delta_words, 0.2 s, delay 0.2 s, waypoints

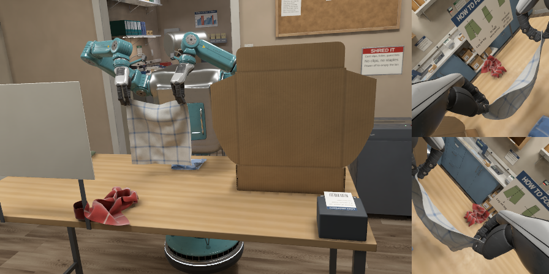R -328 214 1377, 5 99 16, -9 17 -98, 0, tips 14 40 123, 21 55 124, 4 56 124. L -109 214 1322, 4 98 18, 39 -18 90, 0, tips 15 -41 125, 23 -51 126, 4 -49 125. Base. Camera 536, -2 27 96, 100 7 0

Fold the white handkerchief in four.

R left 3 down 11 away 1 close 1t502505498i500495498m500499500 L right 3 down 12 near 1 tipaway 0t502486495i498509496m500504498 B499500500
